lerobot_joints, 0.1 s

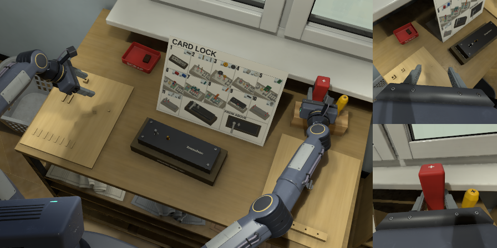R joints 28 65 26 30 22 23 -70, 843 -430 187, 95 14 -30, 15 -99 1, 42. L joints 34 23 29 81 -2 56 -58, 567 292 229, 40 -40 -82, -71 -71 0, 68. Torso joints 421. Base. Camera -81 -298 1413, 46 17 -87, 36 -93 1
{"right_j1.pos": 28.4, "right_j2.pos": 64.9, "right_j3.pos": 25.8, "right_j4.pos": 30.5, "right_j5.pos": 22.0, "right_j6.pos": 23.5, "right_j7.pos": -70.1, "right_grip.pos": 38, "left_j1.pos": 33.9, "left_j2.pos": 23.0, "left_j3.pos": 28.8, "left_j4.pos": 80.9, "left_j5.pos": -2.3, "left_j6.pos": 55.8, "left_j7.pos": -57.8, "left_grip.pos": 62, "t1.pos": 421.4, "forward.pos": 0.0, "left.pos": 0.0, "turn_left.pos": 0.0}

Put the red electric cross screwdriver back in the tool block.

{"right_j1.pos": 30.3, "right_j2.pos": 67.2, "right_j3.pos": 29.7, "right_j4.pos": 31.5, "right_j5.pos": 23.0, "right_j6.pos": 21.5, "right_j7.pos": -75.2, "right_grip.pos": 29, "left_j1.pos": 33.9, "left_j2.pos": 23.0, "left_j3.pos": 28.9, "left_j4.pos": 81.0, "left_j5.pos": -2.3, "left_j6.pos": 55.8, "left_j7.pos": -57.8, "left_grip.pos": 62, "t1.pos": 421.6, "forward.pos": 0.0, "left.pos": 0.0, "turn_left.pos": 0.0}
